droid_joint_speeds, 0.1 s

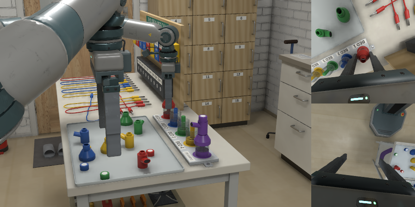R joints 106 66 -82 125 -71 105 -118, 446 -348 251, 0 0 -100, 0 100 0, 128. L joints 95 37 -104 66 -83 81 -167, 746 346 67, 1 0 -100, 26 97 1, 48. Torso joints 639. Base. Camera 379 -1045 540, 21 93 -31, 97 -23 -1

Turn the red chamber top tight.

[0.00, 0.00, 0.00, 0.00, 0.00, 0.00, 0.00, 0.00, 0.00, -0.01, -0.01, 0.01, -0.03, 0.00, -0.04, 0.50, 0.000, 0.000, 0.000, 0.00]
